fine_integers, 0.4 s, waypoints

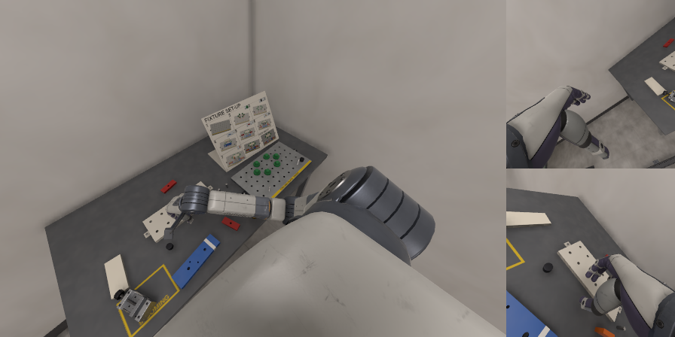R 477 -56 110, 1 0 -100, 94 35 1, 38, tips 15 20 124, 24 74 125, 7 73 125, -10 41 66, -21 39 60. L 332 511 484, 0 0 -100, -100 0 0, 96, tips 15 12 123, 21 -106 124, 4 -106 125, -13 -107 122, -28 -104 102. Base. Head -45 50. Camera 105 -54 722, 45 -45 -77, -71 -71 0
47735,-5562,10987,17817,25798,61,3821,1528,2037,12423,2405,7368,12507,657,7346,12501,-990,4054,6607,-2145,3881,5991,33184,51071,48423,-22207,22213,34,9600,1500,1197,12309,2112,-10565,12424,399,-10619,12530,-1257,-10691,12154,-2815,-10436,10223,0,0,0,-7836,8742

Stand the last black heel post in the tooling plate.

46924,3506,9045,15671,27259,46,3769,1543,2025,12422,2402,7374,12505,654,7353,12498,-996,4034,6529,-2120,3934,5938,33208,51103,48407,-22207,22217,18,9600,1500,1195,12310,2112,-10563,12425,399,-10616,12531,-1257,-10692,12153,-2816,-10435,10223,-6,-2,2,-7813,8740
